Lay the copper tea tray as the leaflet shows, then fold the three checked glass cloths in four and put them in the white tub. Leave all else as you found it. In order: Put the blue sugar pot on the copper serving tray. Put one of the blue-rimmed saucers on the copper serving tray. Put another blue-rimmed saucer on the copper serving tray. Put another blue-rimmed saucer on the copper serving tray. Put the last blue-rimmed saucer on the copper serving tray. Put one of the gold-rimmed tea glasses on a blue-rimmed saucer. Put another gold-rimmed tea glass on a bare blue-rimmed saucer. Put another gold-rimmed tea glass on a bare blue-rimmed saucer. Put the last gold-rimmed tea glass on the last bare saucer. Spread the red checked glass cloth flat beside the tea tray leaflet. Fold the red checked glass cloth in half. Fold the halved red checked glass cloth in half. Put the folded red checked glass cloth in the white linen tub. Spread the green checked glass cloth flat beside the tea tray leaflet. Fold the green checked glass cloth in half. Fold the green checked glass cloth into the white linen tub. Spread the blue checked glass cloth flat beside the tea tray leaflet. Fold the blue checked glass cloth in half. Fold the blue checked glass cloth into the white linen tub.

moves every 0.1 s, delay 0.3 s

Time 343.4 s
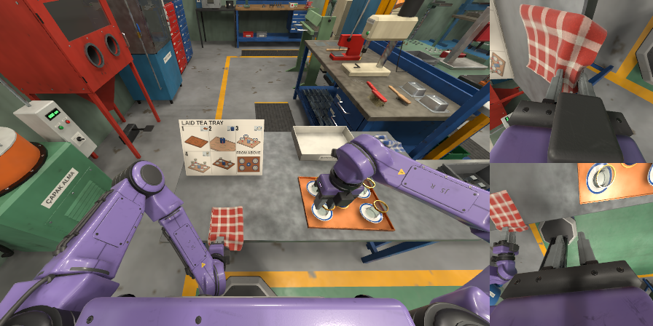C550 R559619306500600500600500503027e629579262 L474687295497577564504564423032e433590306 E500550

L502481492497494496500e489493500
L504482498495490493500e483490500
L505483503493486491503
L506485507491483489500
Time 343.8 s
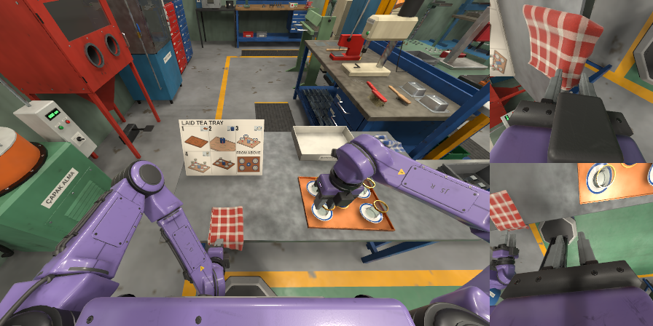C550 R559619306500600500600500503027e629579262 L475683291497577563505563423035e433590306 E500550

L507485510491481488500
L507486510490480488500
L508486510490480488503
L508486510490480488500
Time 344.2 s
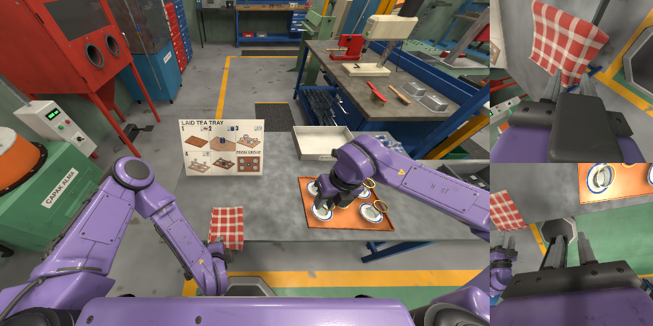C550 R559619306500600500600500503027e629579262 L476678292495582557522557420038e427586306 E500550

L508486510490480488500
L508486511490480487500e474493492
L508486511490480487503
L508487511490480488500
